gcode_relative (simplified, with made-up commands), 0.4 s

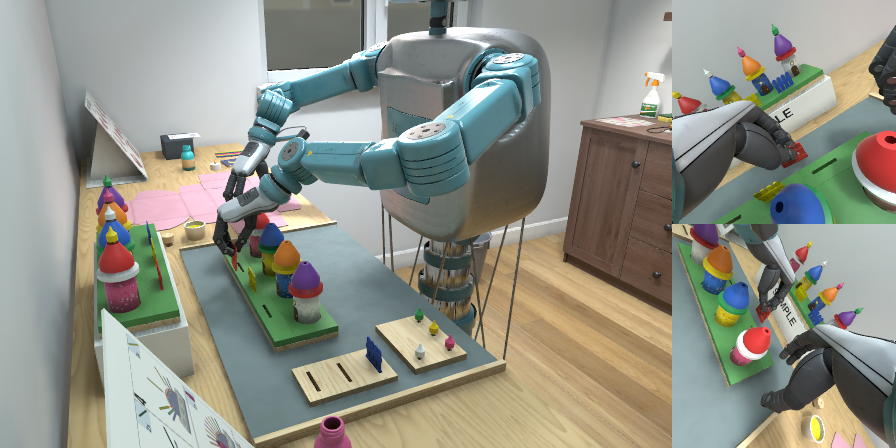R 489 -78 126, 1 -1 -100, 87 50 0, 60, tips 15 9 124, 21 84 126, 4 84 125. L 566 72 97, 11 -24 -96, -99 -1 -12, 0, tips 15 -41 124, 21 -51 125, 4 -54 125. Base. Camera 753 1012 520, -37 -85 -37, -92 40 -1

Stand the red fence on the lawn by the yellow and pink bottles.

T1 G91 G1 X0.2 Y-0.4 Z0.0 A0.0 B0.0 C0.0 S60.1
T2 G91 G1 X-12.4 Y-27.9 Z-16.6 A0.0 B-0.1 C-0.4 S0.0
